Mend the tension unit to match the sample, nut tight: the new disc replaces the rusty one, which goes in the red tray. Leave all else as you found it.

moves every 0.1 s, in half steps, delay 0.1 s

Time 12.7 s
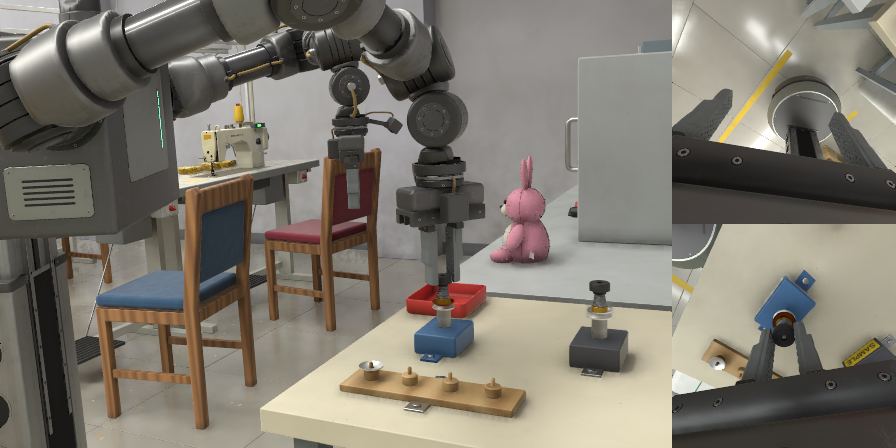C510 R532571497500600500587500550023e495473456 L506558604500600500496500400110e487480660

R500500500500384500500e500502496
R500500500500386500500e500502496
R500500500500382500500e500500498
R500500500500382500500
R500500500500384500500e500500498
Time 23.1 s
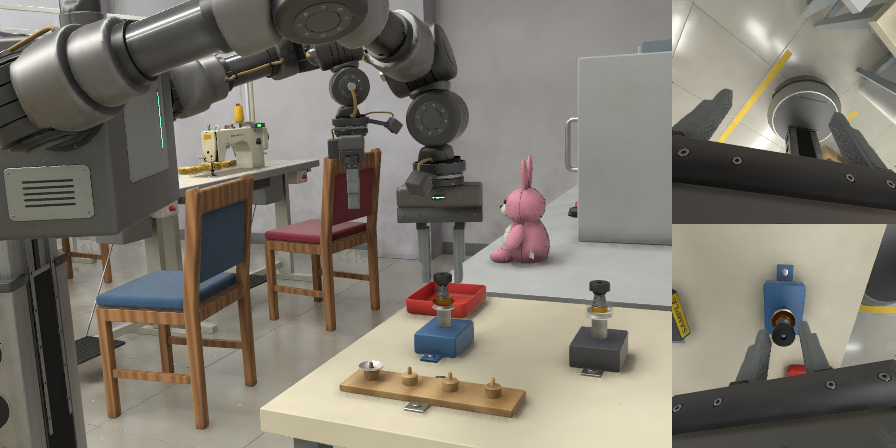C510 R532570497500600500405500532032e495477453 L506558604500600500496500400110e487480660

R500500500500616500500e502506498
R500500500500616500500
R500500500500616500500e500498502
R498502500500616500500e500500502
R500498500500618500500e500500500
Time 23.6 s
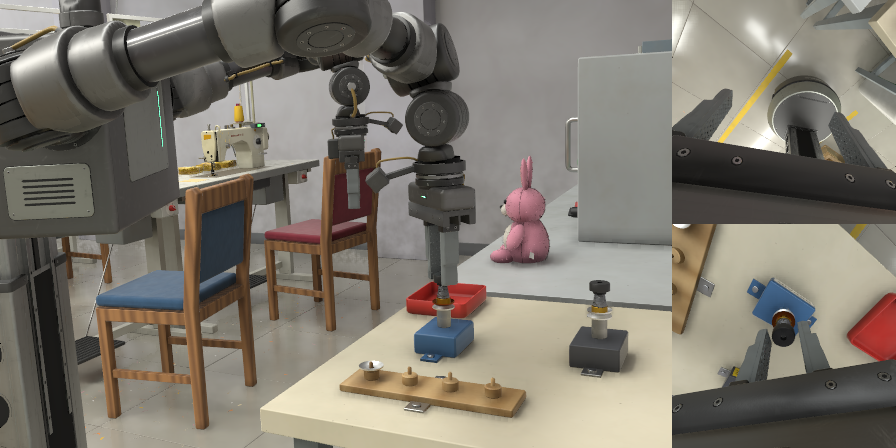C510 R532570497500600500480500598032e496481452 L506558604500600500496500400110e487480660

R500500500500616500500e500500500
R500500500500616500500e500500500
R500500500500616500500e498492502
R500500500500616500500
R498498500500618500500e500500500
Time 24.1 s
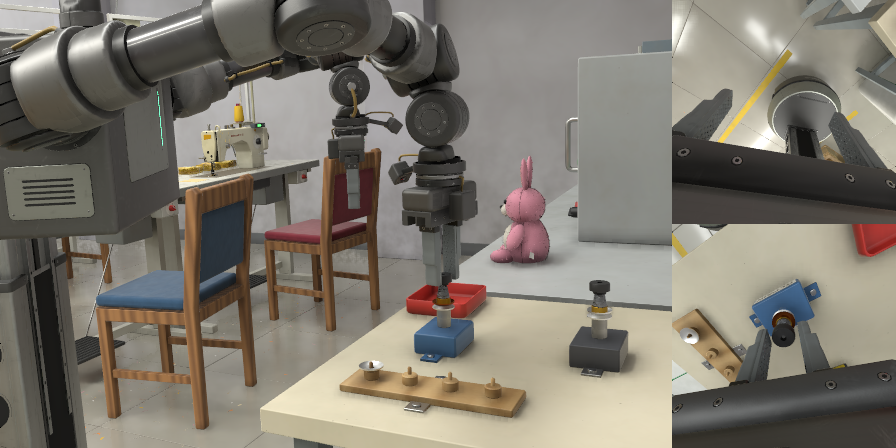C510 R532570497500600500575500567032e496480452 L506558604500600500496500400110e487480660

R498500500500618500500e500500498
R500500500500616500500e500498502
R500500500500616500500e500500500
R500500500500618500500e500502500
R500500500500616500500e500500500
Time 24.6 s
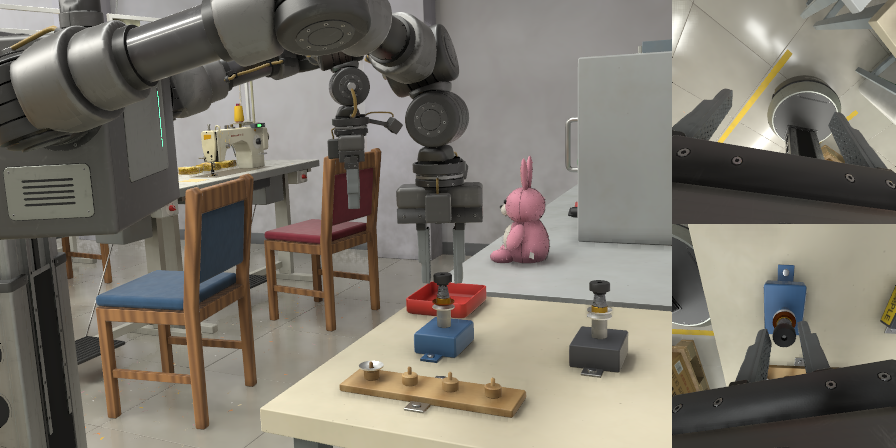C510 R532570497500600500595500469032e496480452 L506558604500600500496500400110e487480660

R500500500500608500500
R500498500500572500500
hold
hold
hold
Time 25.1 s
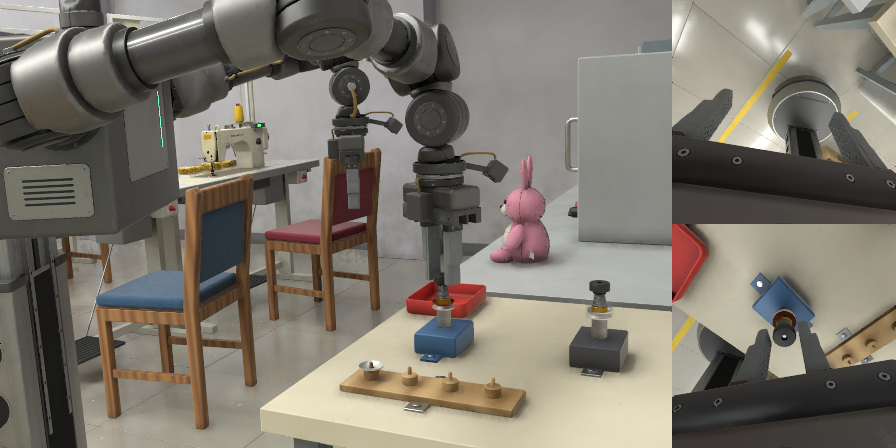C510 R532570497500600500550500413032e496482452 L506558604500600500496500400110e487480660

R500500500500500500468
hold
hold
hold
R498500500500474500500e498490504
R498500500500430500500
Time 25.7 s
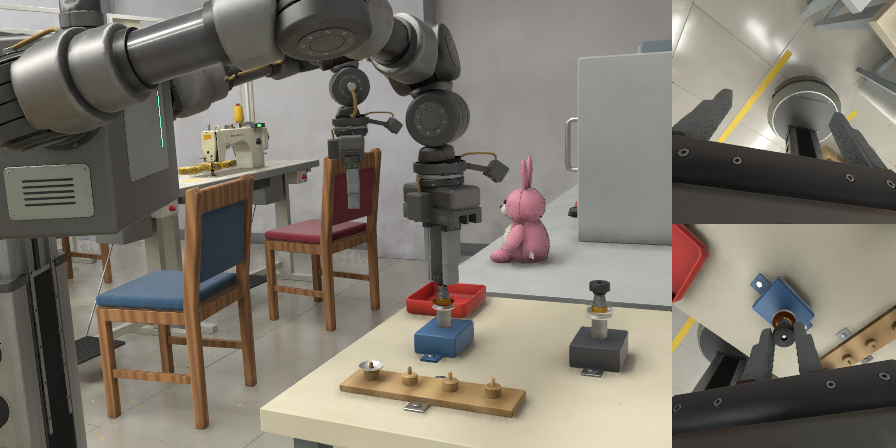C510 R532570497500600500550500413023e496482452 L506558604500600500496500400110e487480660

R498500500500398500500
R498498500500386500500e495474509
R498498500500382500500
R500498498500382500500
R500498498500384500500e495474513
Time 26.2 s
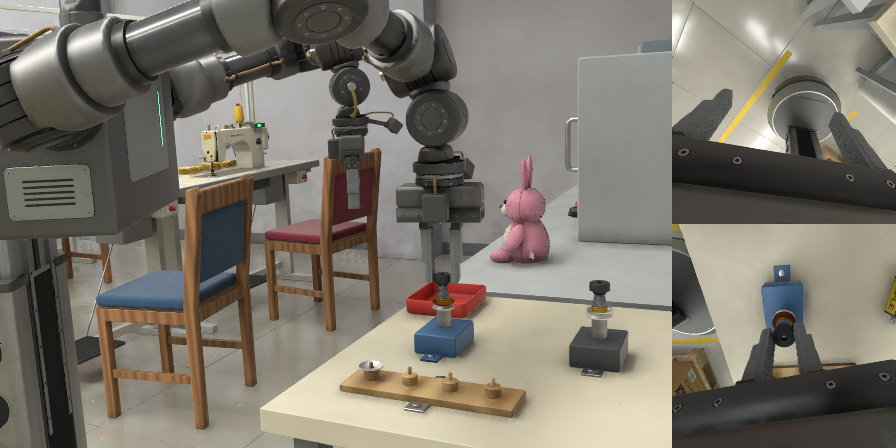C510 R532570497500600500598500479023e495476454 L506558604500600500496500400110e487480660

R500498498500384500500
R500498498500384500500e497486508
R500498500500384500500
R500496500500384500500e500500500
R500496500500384498500
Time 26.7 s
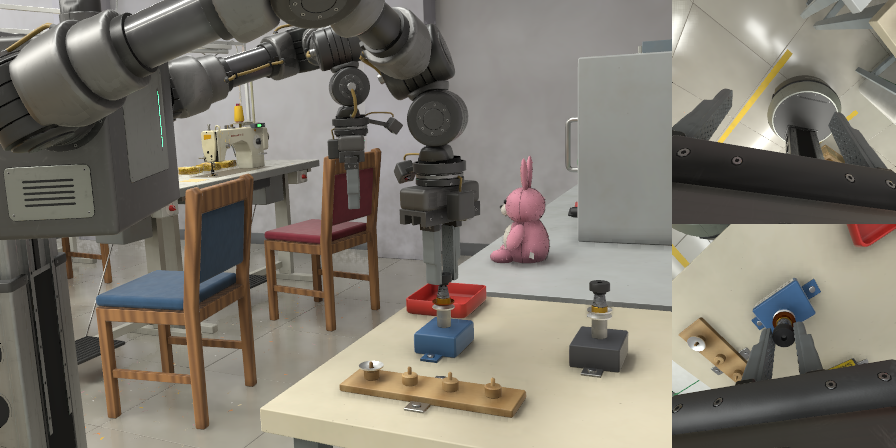C510 R532570497500600500567500574023e494472456 L506558604500600500496500400110e487480660

R500496500500384500500e500500496
R500496500500382500500
R500496500500382500500e500500496
R500496500500382500500
R500496500502384500500e500502496
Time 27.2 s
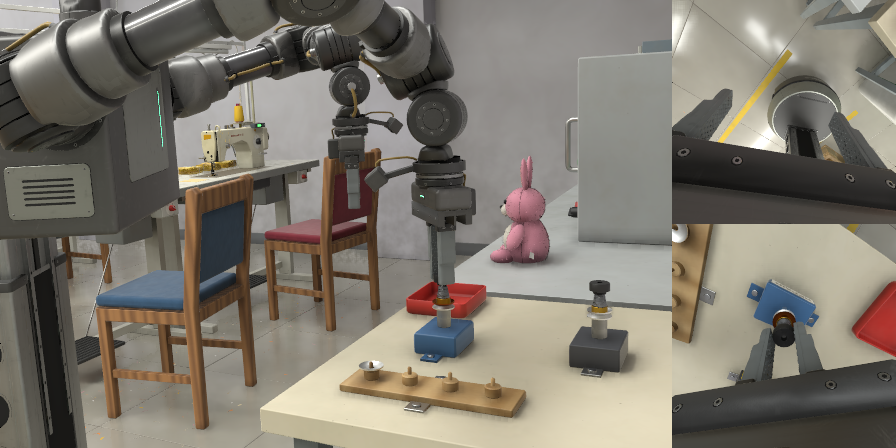C510 R532570497500600499470501595023e495472456 L506558604500600500496500400110e487480660

R500496500500384500500
R500496500500382500500e500500498
R500494500500384500500
R500494500500384500500e500502496
R500494500500384500500
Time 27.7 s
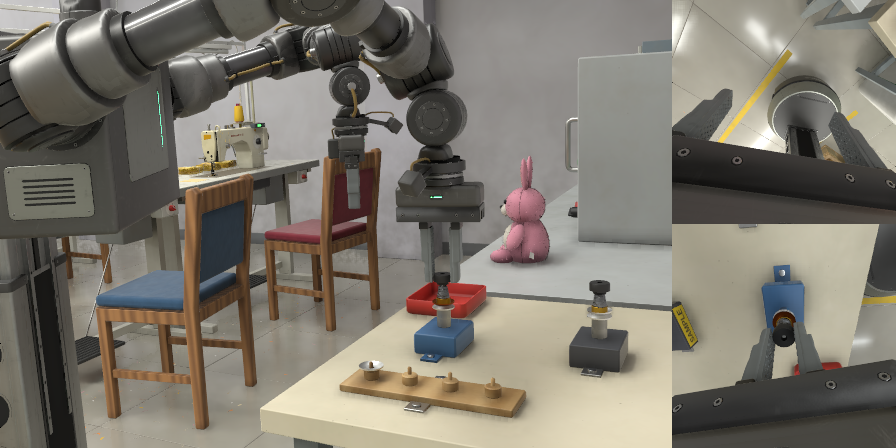C510 R532570497500600500402500522023e494471456 L506558604500600500496500400110e487480660

R500494500500382500500
R498494500500384500500
R498494500500408500500
R498494500500452500500
hold
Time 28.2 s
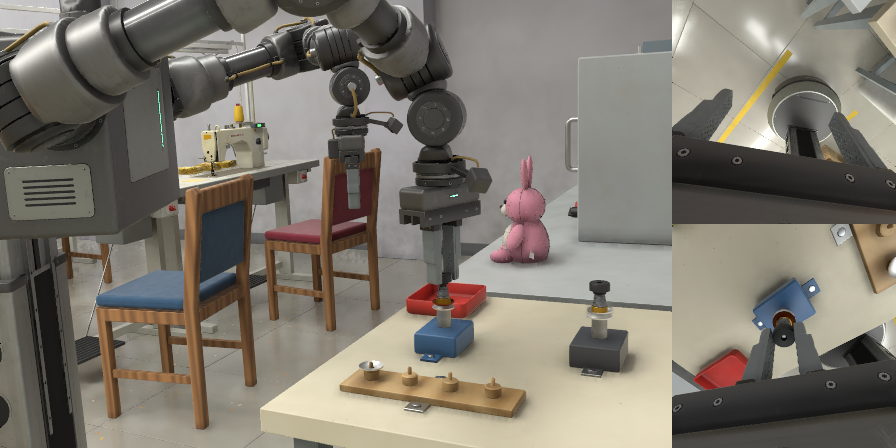C510 R532570497501600500428500431023e494468458 L506558604500600500496500400110e487480660

hold
hold
R498498500500500500500
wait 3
R498498500500500500510
R498498500500500500508
hold
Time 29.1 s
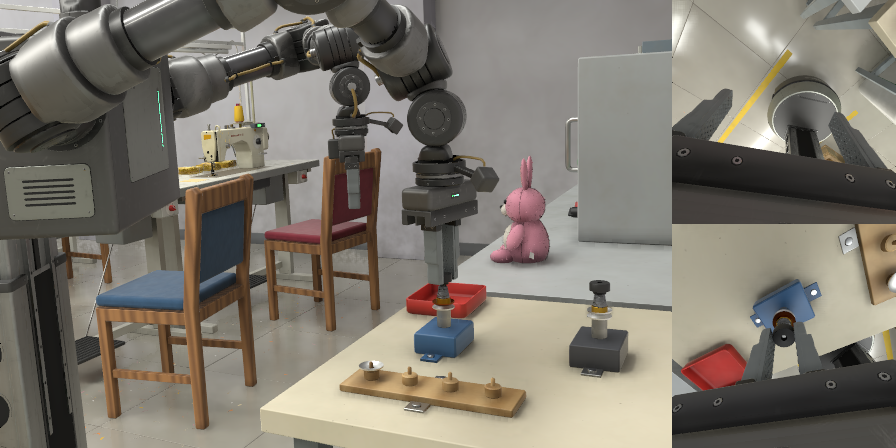C510 R532570497501600500432500426023e494468458 L506558604500600500496500400110e487480660

hold
R500500500500518500500
R500500500500558500500e504520485
R500498500500594500500e507536477
R500500500500610502500
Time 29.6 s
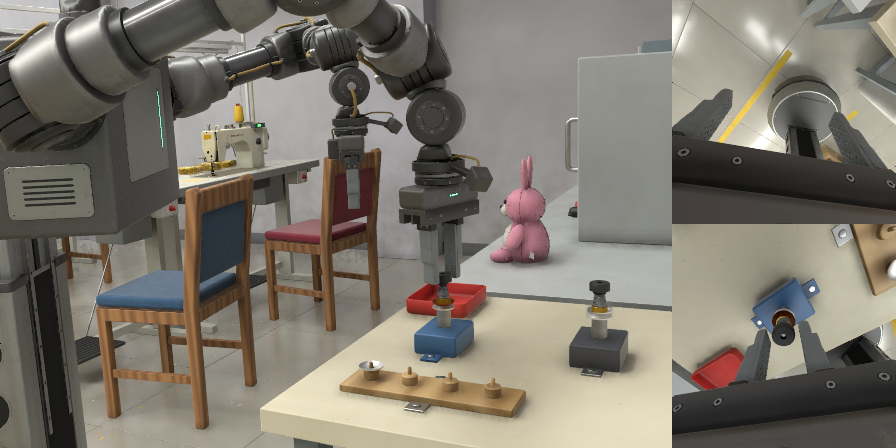C510 R532570497501600500420500439032e494470457 L506558604500600500496500400110e487480660

R500502498500612500500
R500502500500614500500
R500500500500614500500e503516492
R500500500500614500500
R498500500500612500500
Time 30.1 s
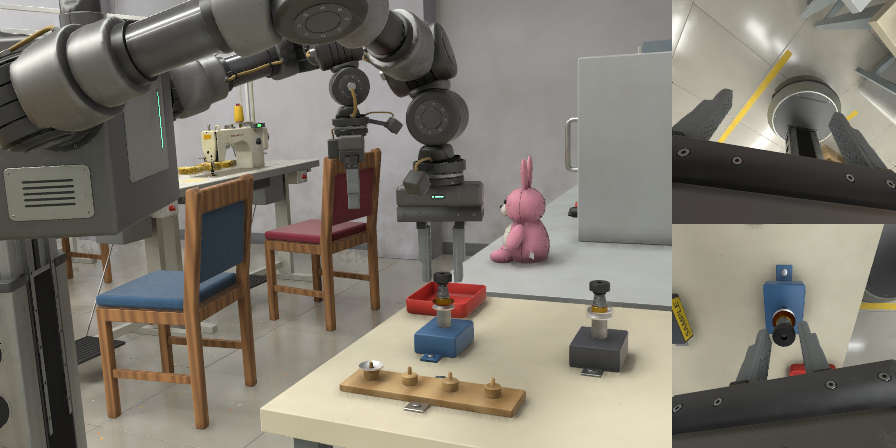C510 R532570497500600500406500535031e495477453 L506558604500600500496500400110e487480660

R498502500500612500500e503518494
R500500500500614500500e502508498
R500500500500612500500e500498502
R500500500500614500500e500498502
R500500502500614500500e500500500
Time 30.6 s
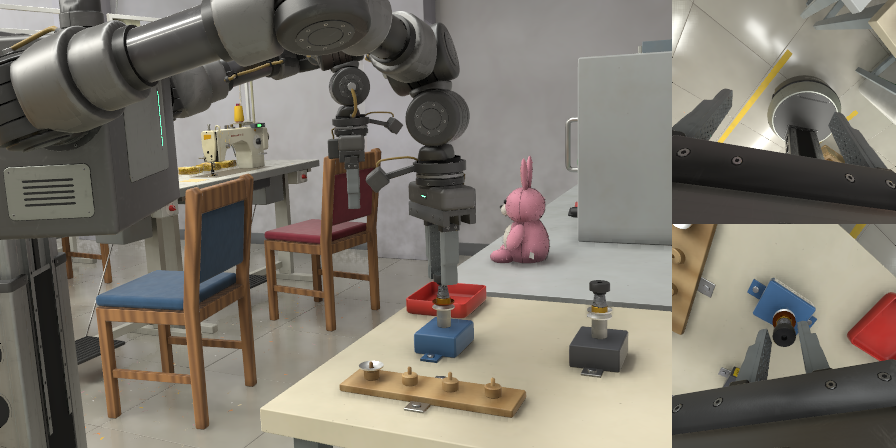C510 R532570497500600500480500598031e496480452 L506558604500600500496500400110e487480660

R500500500500614500500e500498502
R500500500500612500500
R498498500500612500500e500498504
R498500500500612500500
R500498500500612500500e500498502
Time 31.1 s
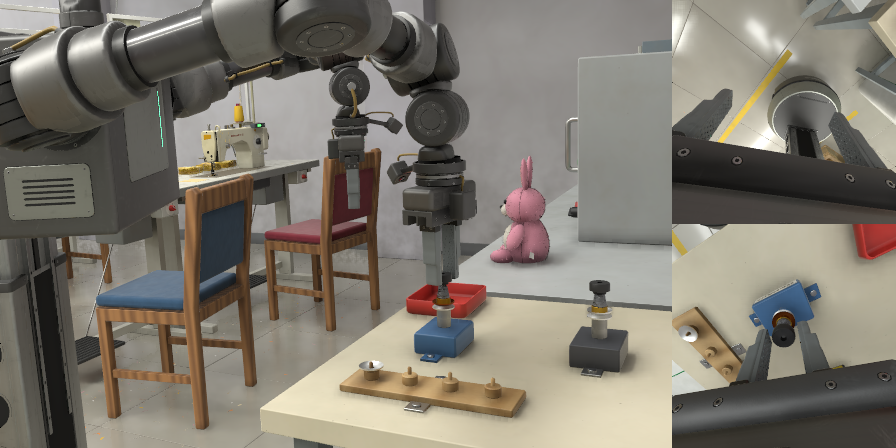C510 R532570497500600500573500569031e496480452 L506558604500600500496500400110e487480660

R500500500500614500500e500498502
R500500498500614500500e500498502
R498500500500614500500e500498502
R500500500500612500500
R500500500500614500500e500498504
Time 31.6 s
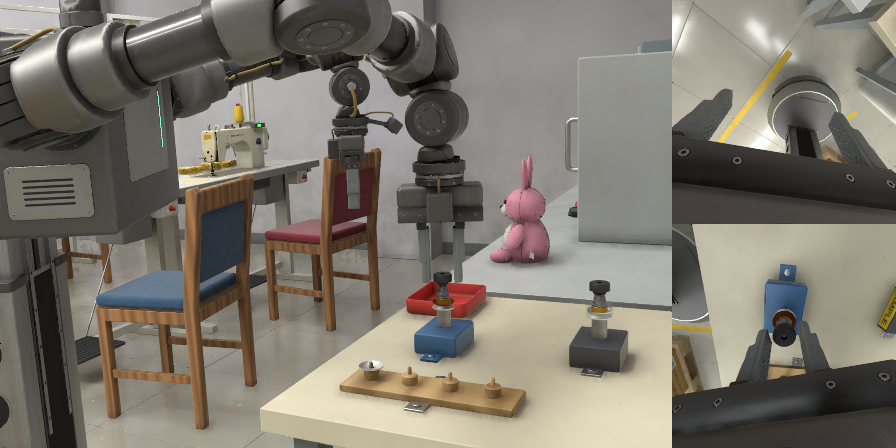C510 R532570497500600500597500475031e496480452 L506558604500600500496500400110e487480660

R500500498500614500500
R500498500500614500500e498492502
R500500500500596500500
R500500500500556500500e498492500
hold
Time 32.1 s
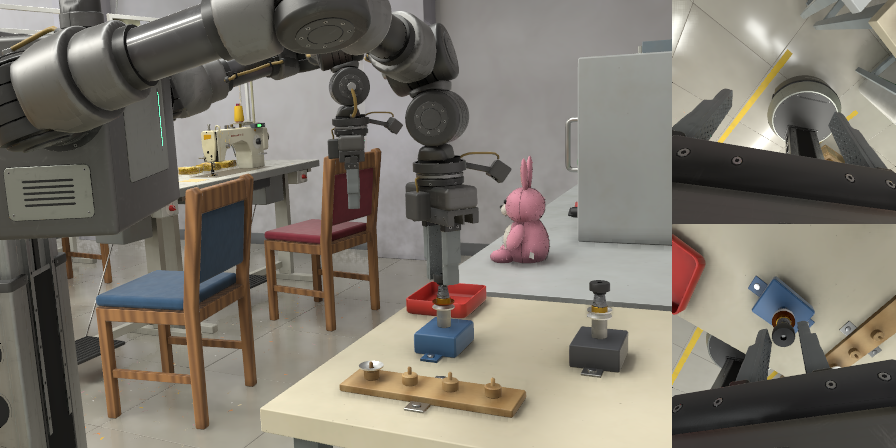C510 R532570497500600500533500406031e496480452 L506558604500600500496500400110e487480660

hold
hold
R500498500500500500469
hold
hold
hold
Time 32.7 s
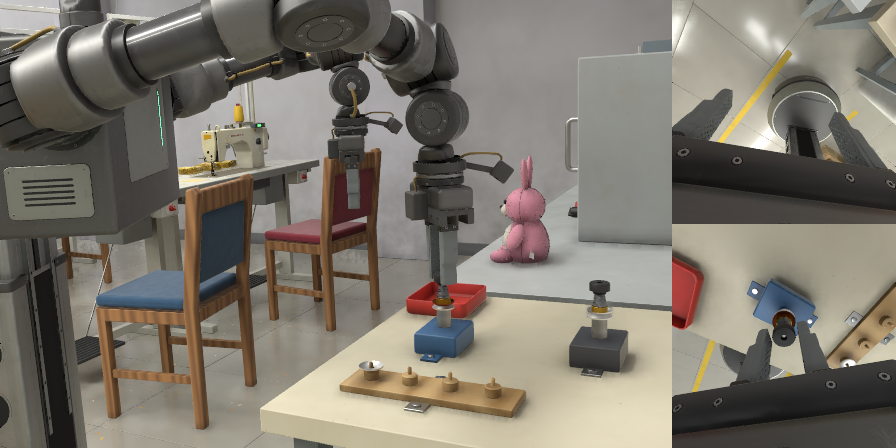C510 R532570497500600500525500403024e496479452 L506558604500600500496500400110e487480660

hold
hold
R498500500500482500500
R498500500500440500500
R498500500500406500500
R498500500500390500500e495476509
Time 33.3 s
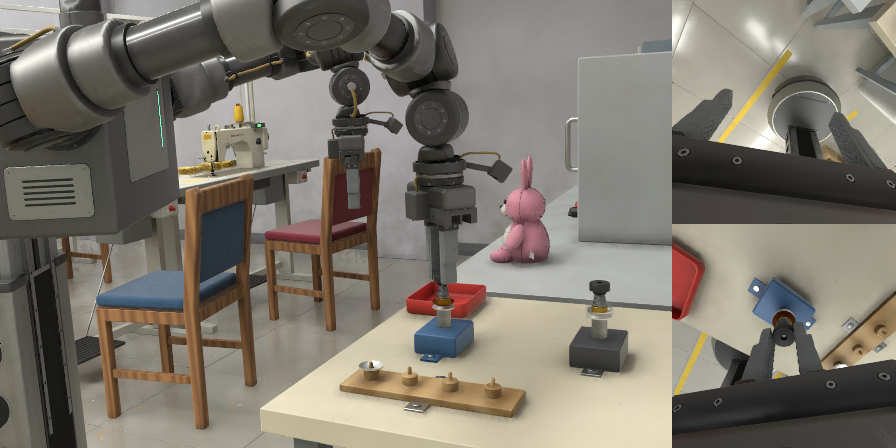C510 R532570497500600500542500409023e496479452 L506558604500600500496500400110e487480660

R500498500500386500500
R500498500500386500500
R500498500500388500500
R500498500500386500500
R500498500500388500500
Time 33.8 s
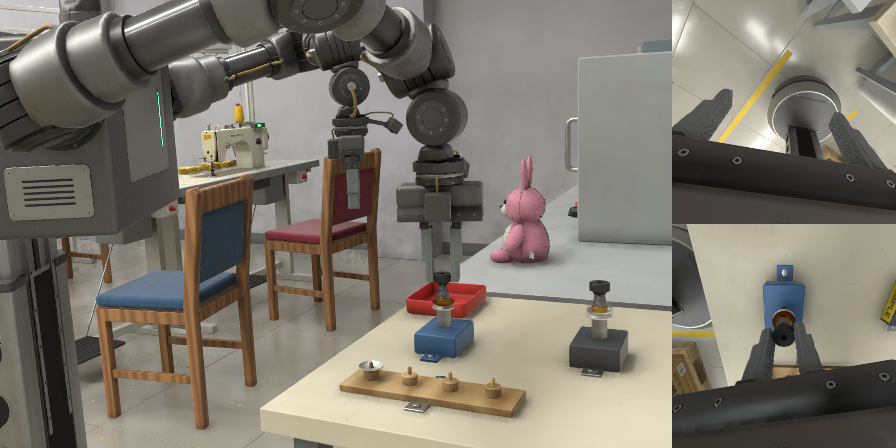C510 R532570497500600500599500487023e495473455 L506558604500600500496500400110e487480660

R500498500500388500500e498492504
R500498500500386500500e500500500
R500498500500386500500
R500498500500386500500e500500500
R500496500500386500500
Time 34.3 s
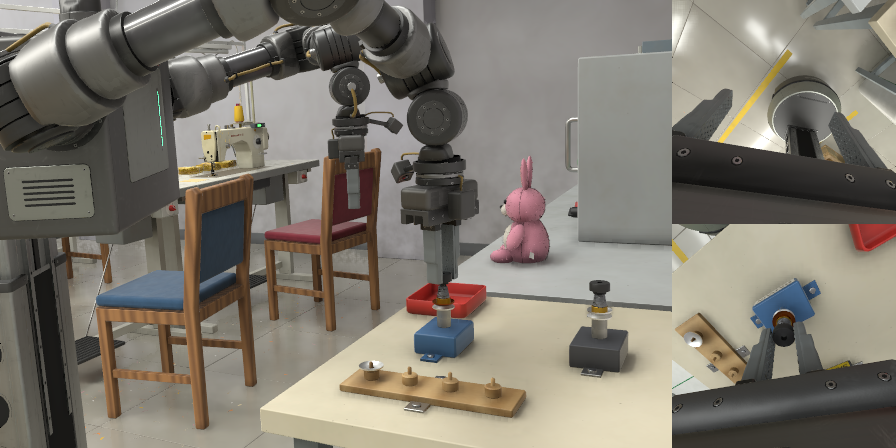C510 R532570497500600500564500577023e494471456 L506558604500600500496500400110e487480660

R500496500500388500500e500502498
R500496500500388500500
R500496500500388500500e500500498
R500496500500386498500e500498500
R500496500500386498500e500500496
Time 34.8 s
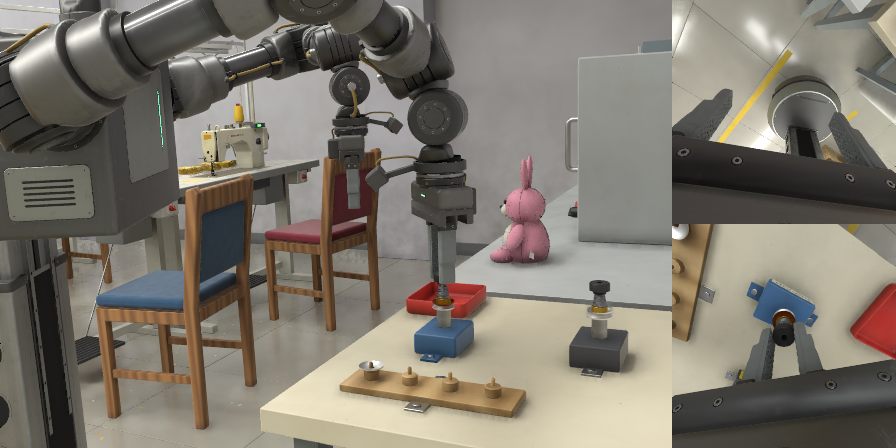C510 R532570497500600500468500595023e494471456 L506558604500600500496500400110e487480660

R500496500500386500500e500500500
R500496500500386500500e500500498
R500494500500388498500
R500494500500386500500e500500500
R500494500500386500500
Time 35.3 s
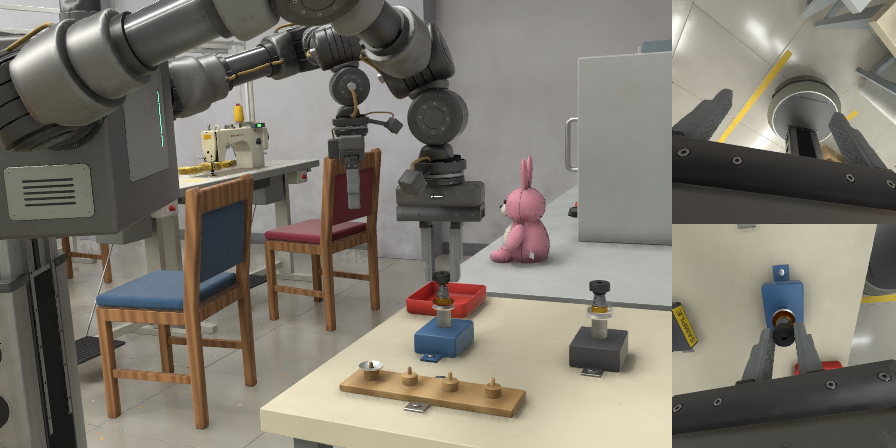C510 R532570497500600500403500523023e494471456 L506558604500600500496500400110e487480660

R498498500500386500500e500502496
R498500500500388500500
R498502500500404500500
R500500500500446500500
R498500500500482500500
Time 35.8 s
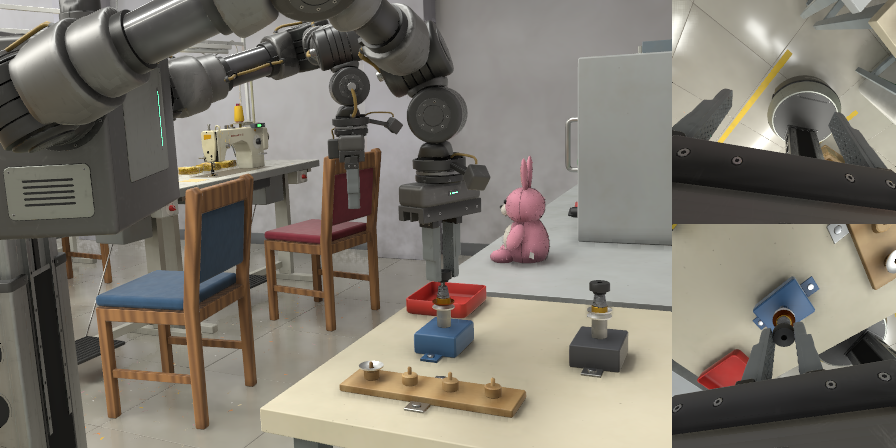C510 R532569497500600500426500432023e494470457 L506558604500600500496500400110e487480660

hold
hold
R500492500
R500484500
R500474500
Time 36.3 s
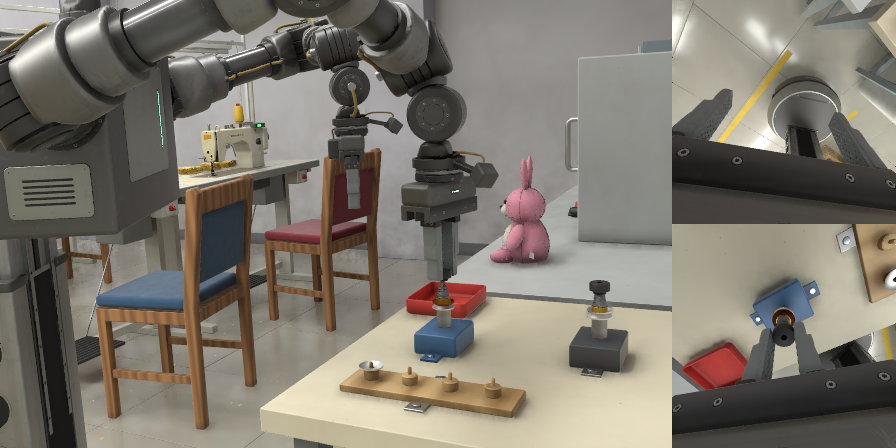C510 R532568497500600500432500427023e494469457 L506558604500600500496500400110e487480660

R498468496
R492472481500510500500
R483482462500520500500
R474496435500524500500
R466512415500524502500
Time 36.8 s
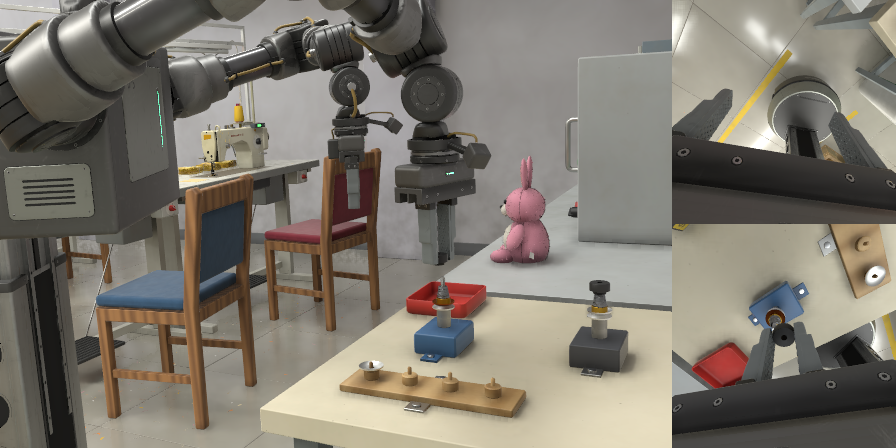C510 R530562492501600500426500433023e491465453 L506558604500600500496500400110e487480660

R463526408500526502500e473526407
R463534408500526500500e471538405
R463544412500524500500e469544411
R466554419500524500500e472558419
R474560437498526500500e481560438
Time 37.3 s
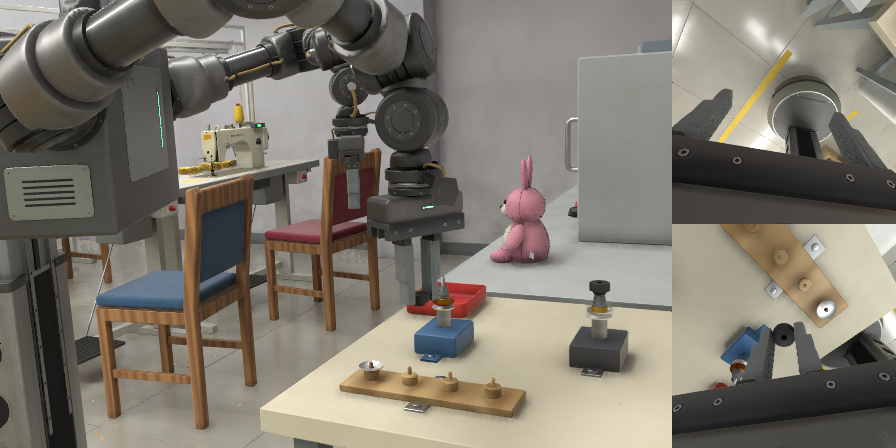C510 R521571468500600500413500451023e483472430 L506558604500600500496500400110e487480660

R482560454498526500500e489552461
R489550473500524500500e496534480
R495538489500522500500e499524488
R500520496500514500500
R500508500500506500500
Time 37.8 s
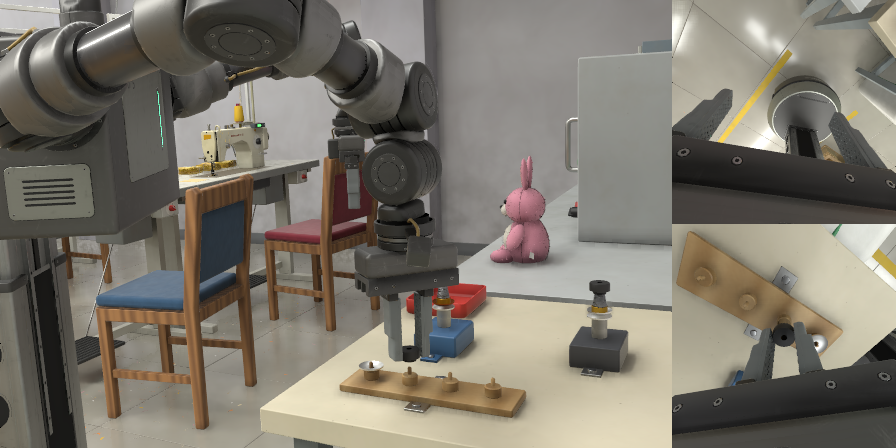C510 R517583460500600500404500471023e481483420 L506558604500600500496500400110e487480660

hold
hold
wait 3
R500502500
R500504500
R500506500
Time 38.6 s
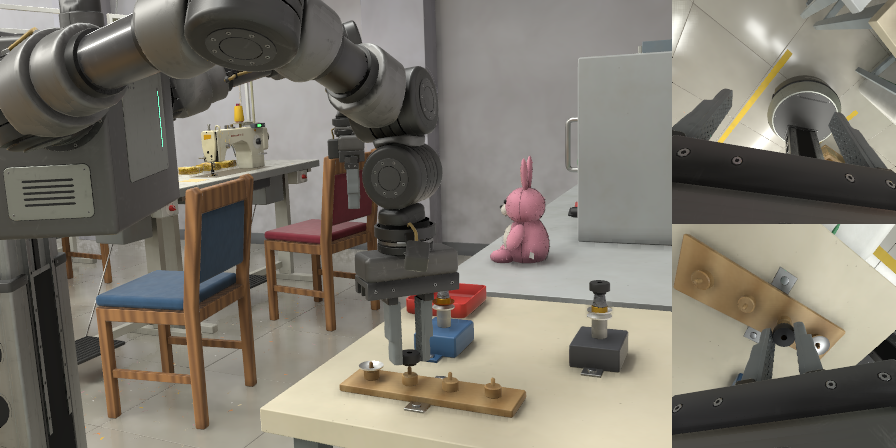C510 R517584460500600500404500472023e481484420 L506558604500600500496500400110e487480660

R500506500
R498508500
R498510500
R500510500
R500508498
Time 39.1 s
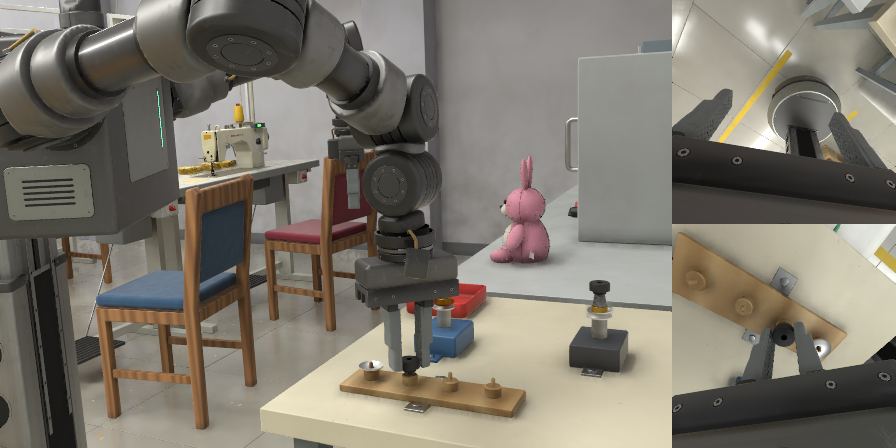C510 R517586460500600500404500472023e481486420 L506558604500600500496500400110e487480660

hold
hold
R500500500
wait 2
R500500500500500500510
R500500500500500500509
hold
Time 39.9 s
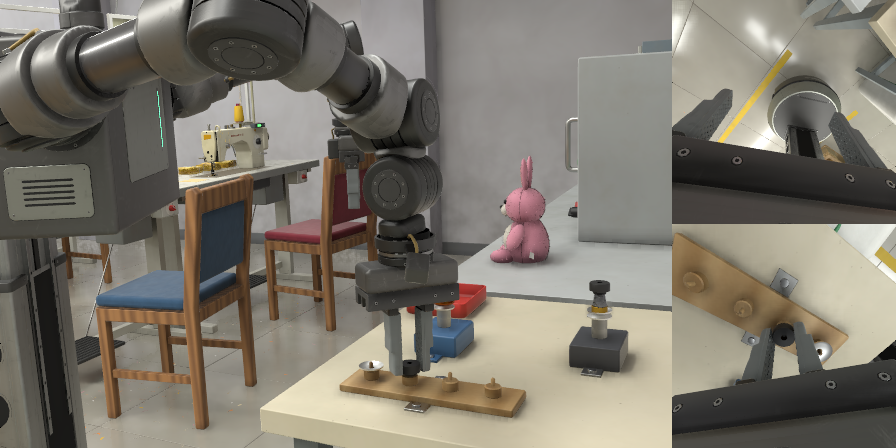C510 R517587459500600500404500472023e481486420 L506558604500600500496500400110e487480660

hold
R500490500
R500474500
R503454510
R509438525
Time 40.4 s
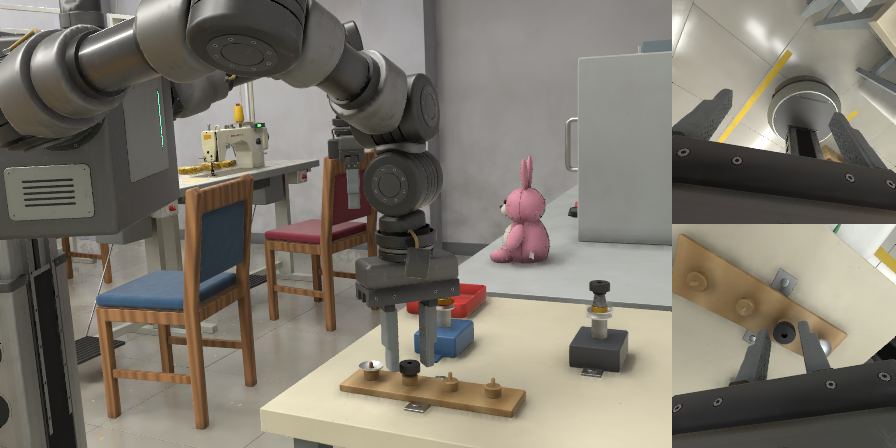C510 R517585459500600500404500472032e481485420 L506558604500600500496500400110e487480660

R518430548
R529438571
R535450589
R540462596
R537474594e536480586
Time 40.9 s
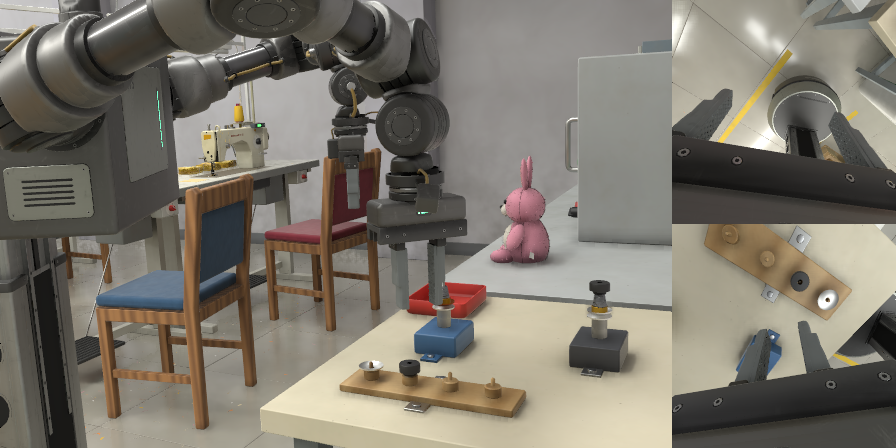C510 R523569473500600500404500472032e486476431 L506558604500600500496500400110e487480660

R537484590
R531496579
R523508560
R514524537
R508540515
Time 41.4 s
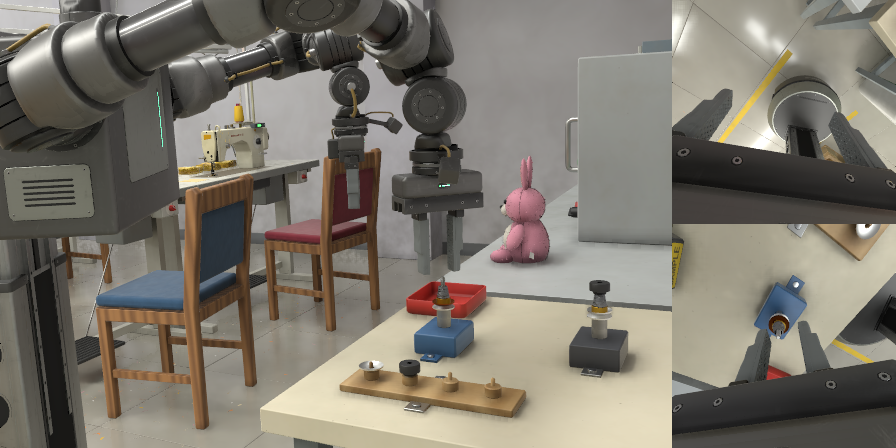C510 R531566495500600500404499472032e494474451 L506558604500600500496500400110e487480660

R502544502
R500536498
R498522498
hold
hold
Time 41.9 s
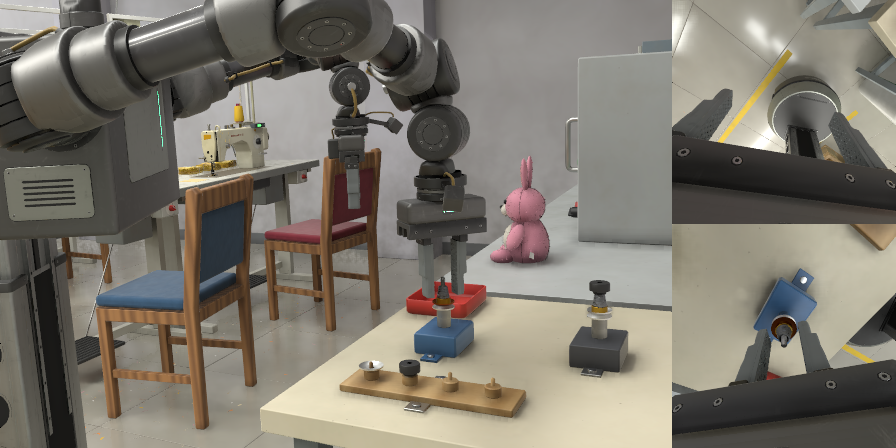C510 R532575497500600500404500472032e496481453 L506558604500600500496500400110e487480660

R500500500
hold
R500500500500500500480
hold
hold
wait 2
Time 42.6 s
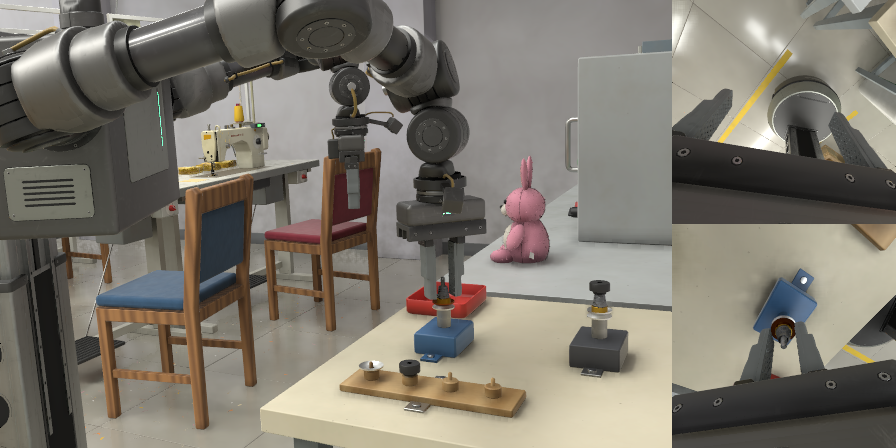C510 R532576497500600500404500472018e496481453 L506558604500600500496500400110e487480660

hold
R500496500
R500482500
R500466500
R500448500
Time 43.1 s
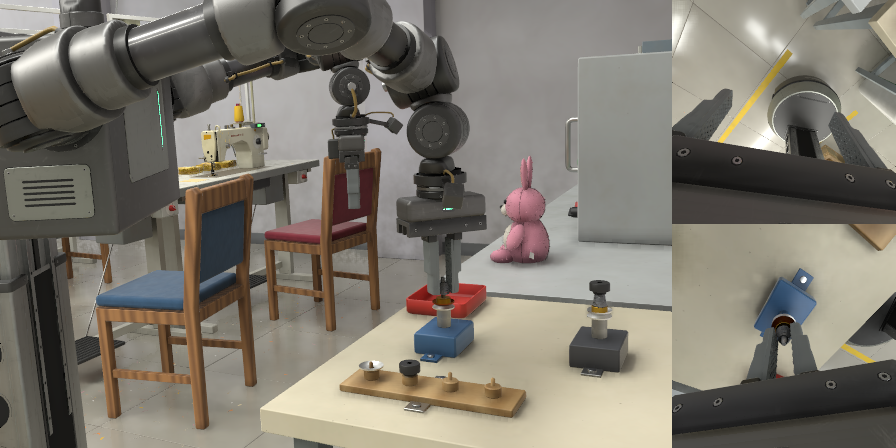C510 R532573497500600500404500472016e496480453 L506558604500600500496500400110e487480660

R500440496
R496452480
R495472456
R493496426
R493512404
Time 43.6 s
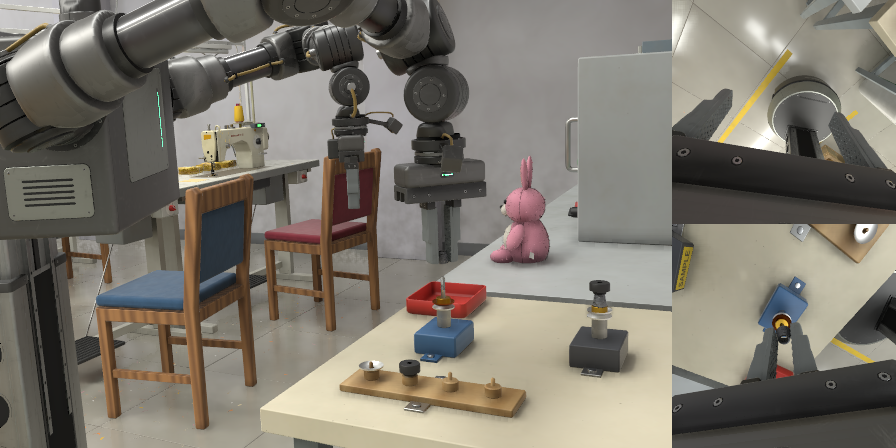C510 R532562491500600500404500472016e493472449 L506558604500600500496500400110e487480660

R490524394
R490532394
R490544400e472522435
R491554408e475526443
R493560424
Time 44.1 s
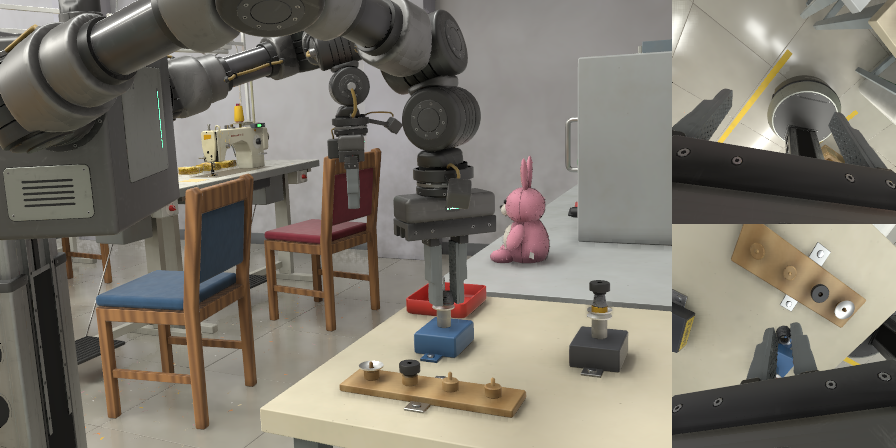C510 R529571464500600500404500472016e485476431 L506558604500600500496500400110e487480660

R495562444
R498554466
R498540484
R500520496
R498508500
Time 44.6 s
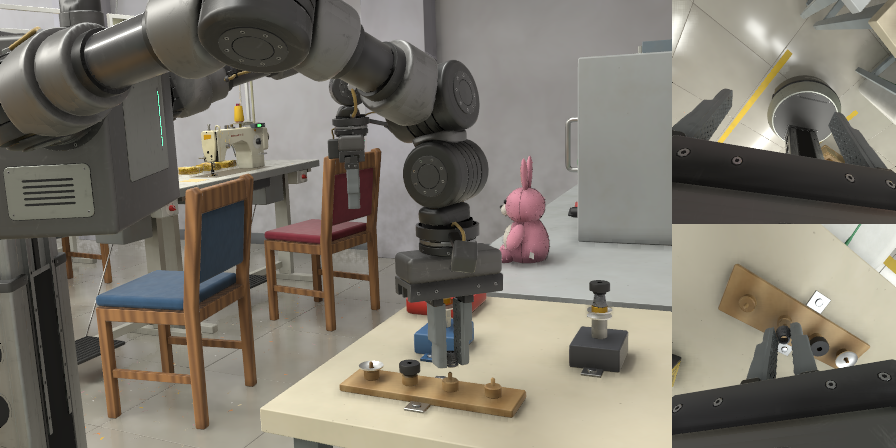C510 R528584454500600500404500472016e483485423 L506558604500600500496500400110e487480660

hold
hold
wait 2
R500502500
R500504500
R500506500
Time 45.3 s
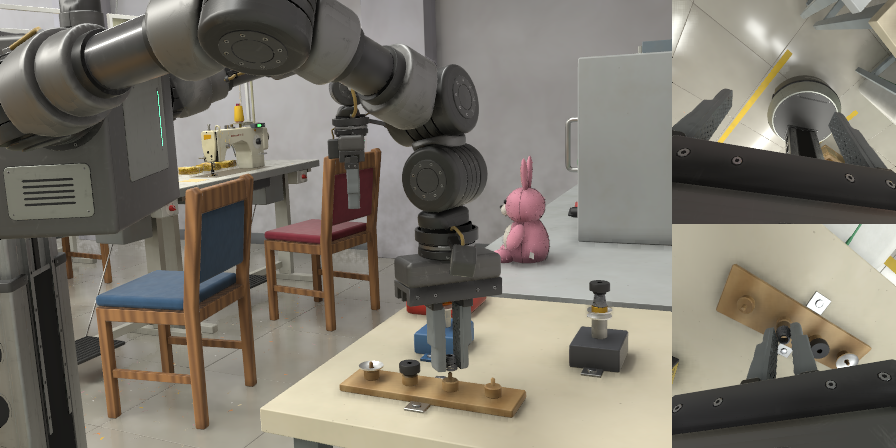C510 R528585454500600500404500472016e483485423 L506558604500600500496500400110e487480660

R500508500
R500508500
R500508502
R500508502
R500508500
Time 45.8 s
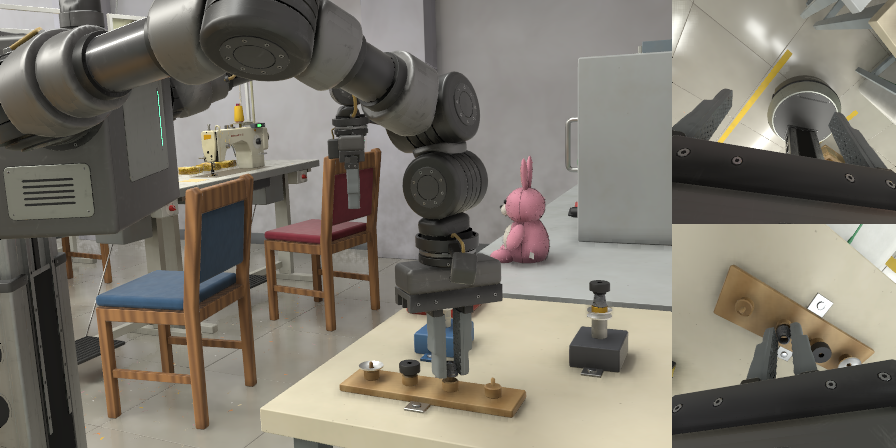C510 R528587454500600500404500472016e484487424 L506558604500600500496500400110e487480660

hold
hold
hold
R500500500500500500518
hold
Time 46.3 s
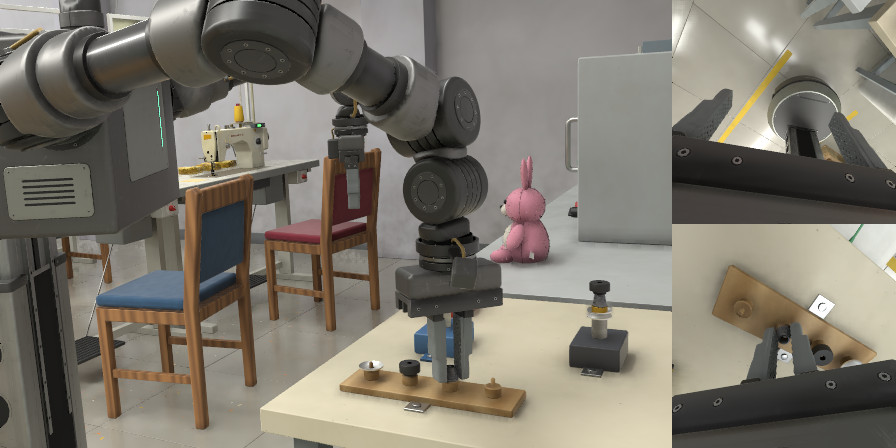C510 R528588454500600500404500472016e484487424 L506558604500600500496500400110e487480660

hold
hold
R498488500
R498468500
R501446512
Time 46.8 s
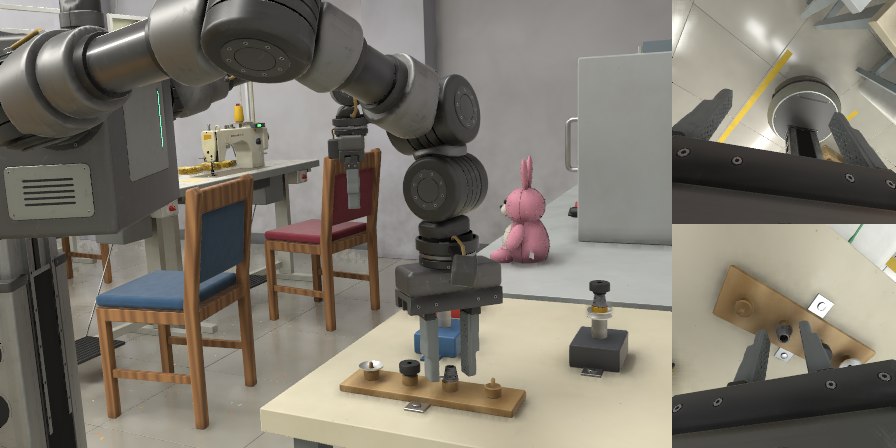C510 R528586454500600500404500472034e484487424 L506558604500600500496500400110e487480660

R504430530
R505428558
R508438582500500500500
R510452600
R511464607
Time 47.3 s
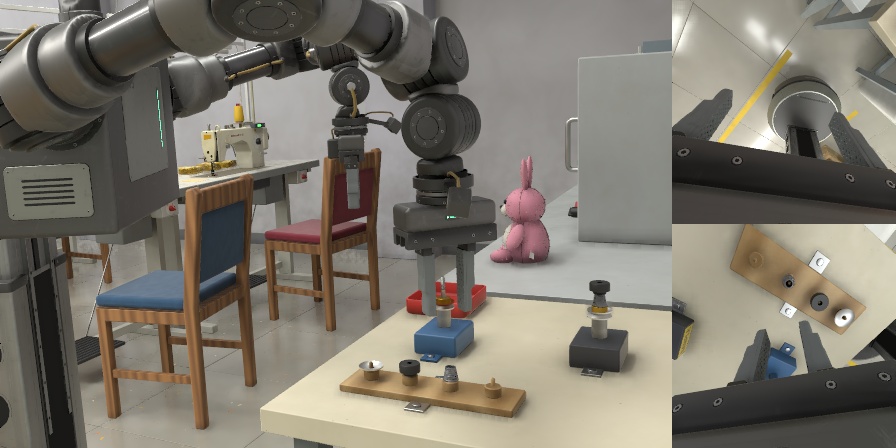C510 R529570467500600500404500472034e485478429 L506558604500600500496500400110e487480660

R509474608e532480581
R510484606
R509496592
R506510570
R503528542
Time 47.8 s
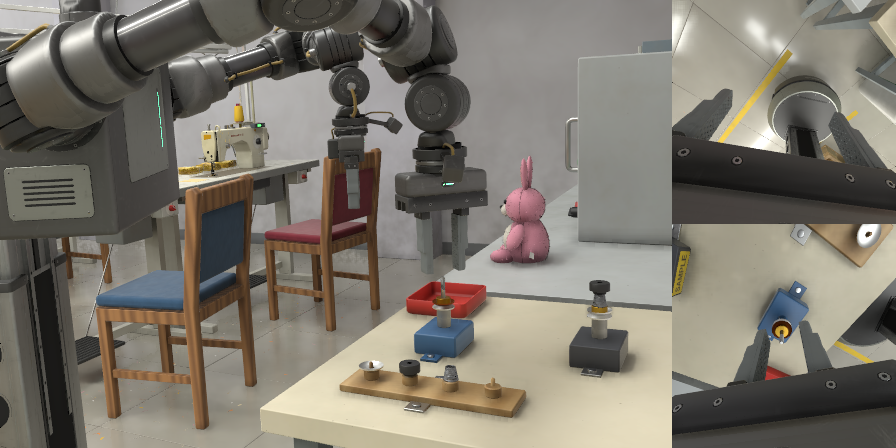C510 R532566493500600500404500472034e493474449 L506558604500600500496500400110e487480660

R502546518
R500550502
R500540498
R500524500
hold
